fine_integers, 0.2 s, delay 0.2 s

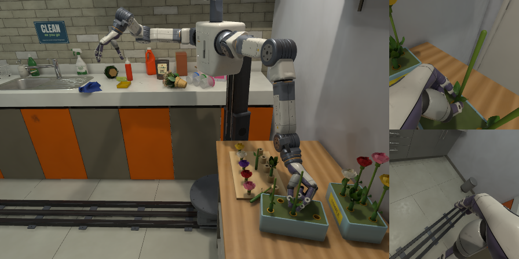R 617 -96 440, 0 0 -100, 100 0 0, 96, tips 15 -12 123, 21 106 124, 4 106 125, -13 107 122, -28 104 102. L 202 864 101, 62 33 -71, 48 -88 2, 1, tips 16 -34 124, 16 -57 126, 7 -44 65, -10 -42 58, -22 -41 53. Camera 708 1282 670, -33 -83 -45, -92 38 -2
61699,-9611,44017,-22206,-22219,-1,9600,1494,-1202,12307,2112,10564,12424,395,10632,12533,-1255,10667,12163,-2815,10435,10223,20193,86366,10085,-26623,-6964,-11067,99,1575,-3448,12399,1592,-5704,12569,674,-4389,6527,-984,-4209,5823,-2180,-4108,5267

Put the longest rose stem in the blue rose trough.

61699,-9613,44017,-22224,-22203,0,9600,1492,-1200,12307,2112,10562,12425,393,10631,12533,-1256,10666,12164,-2816,10434,10224,20226,86297,9189,-26618,-6954,-11071,0,1645,-4082,12212,1698,-5036,12352,671,-4389,6540,-989,-4205,5829,-2149,-4111,5273
